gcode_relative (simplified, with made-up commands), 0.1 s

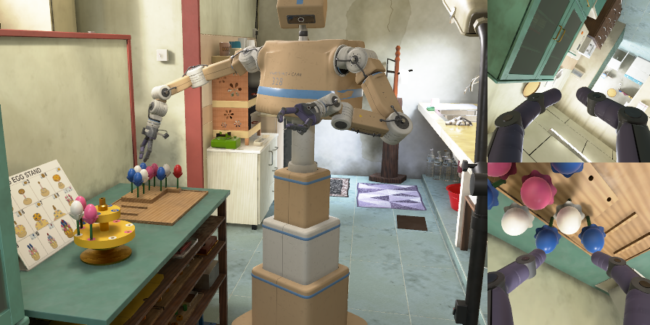R 407 -603 200, 33 -11 -94, 32 95 0, 50, tips 0 -34 146, 0 33 147. L 518 327 467, 99 4 -14, -10 85 -52, 16, tips 0 16 146, 0 -16 147. Base. Camera 1672 1279 691, -70 -68 -23, -70 72 -1

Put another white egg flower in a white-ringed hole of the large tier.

T1 G91 G1 X0.0 Y-0.8 Z-6.0 A-0.1 B-0.2 C1.2 S50.7
